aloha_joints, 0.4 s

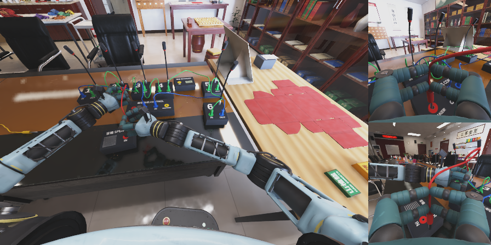R joints 46 7 -72 98 24 -16 112, 428 257 159, 31 95 -3, 95 -31 0, 0, tips 19 -8 109, 19 7 109, -19 8 109, -19 -8 109. L joints 9 68 -20 102 -2 7 156, 610 321 150, 90 -43 -3, -43 -90 -3, 0, tips 19 8 109, 19 -9 109, -19 -8 109, -19 8 109. Torso joints 575. Base. Head 4 50. Camera 130 7 510, 64 4 -77, 7 -100 0
[0.154, 1.180, -0.342, 1.781, -0.028, 0.128, 2.720, 0.00, 0.019, 0.008, 0.109, 0.019, -0.009, 0.109, -0.019, -0.008, 0.109, -0.019, 0.008, 0.109, 0.800, 0.124, -1.258, 1.703, 0.416, -0.284, 1.957, 0.00, 0.019, -0.008, 0.109, 0.019, 0.007, 0.109, -0.019, 0.008, 0.109, -0.019, -0.008, 0.109, 0.575, 0.000, 0.000, 0.000, 0.070, 0.873]

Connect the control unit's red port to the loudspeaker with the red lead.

[0.184, 1.175, -0.372, 1.772, -0.022, 0.121, 2.714, 0.00, 0.019, 0.003, 0.106, 0.019, -0.003, 0.105, -0.019, -0.002, 0.105, -0.019, 0.001, 0.104, 0.799, 0.121, -1.258, 1.699, 0.415, -0.282, 1.956, 0.00, 0.019, -0.003, 0.106, 0.019, 0.002, 0.105, -0.019, 0.003, 0.106, -0.019, -0.003, 0.106, 0.575, 0.000, 0.000, 0.000, 0.073, 0.873]
